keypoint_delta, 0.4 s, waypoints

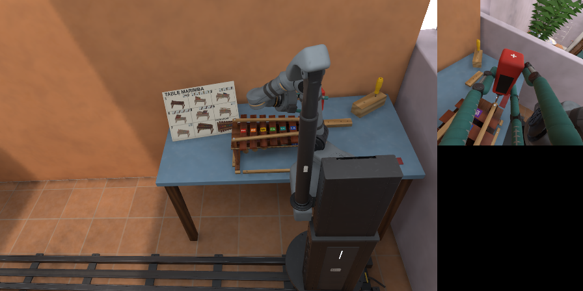R 310 927 1062, 92 35 19, 39 -82 -42, 59. Base. Camera 1329, -11 73 68, 99 15 0

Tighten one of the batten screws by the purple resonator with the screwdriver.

R498512499505491495497505501
